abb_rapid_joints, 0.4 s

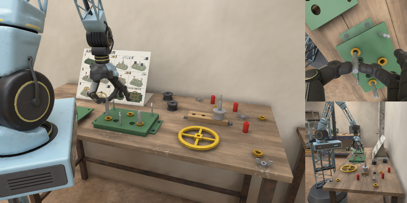R joints -53 19 7 133 -6 28 41, 289 394 113, 1 0 -100, 91 42 1, 10, tips 0 -19 157, 30 94 176, 0 14 160, -30 95 176. Torso joints 497. Base. Camera 244 -537 510, 24 88 -40, 96 -27 -1
MoveAbsJ [-53.5,18.7,7.3,133.3,-5.9,28.1,40.6], vmax, fine, tool0;
g_MoveTo 10.2;
Set_thumb [0.0,-19.2,157.4];
Set_index [30.3,94.3,176.4];
Set_middle [0.0,14.3,159.5];
Set_ring [-30.3,94.7,176.1];
Set_torso [496.7];
Set_base [0.0,0.0,0.0];

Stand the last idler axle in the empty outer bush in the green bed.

MoveAbsJ [-53.5,18.9,7.2,133.7,-5.9,27.1,40.5], vmax, fine, tool0;
g_MoveTo 0.0;
Set_thumb [0.0,-12.0,154.2];
Set_index [30.3,94.4,176.3];
Set_middle [0.0,0.5,151.6];
Set_ring [-30.3,94.8,176.0];
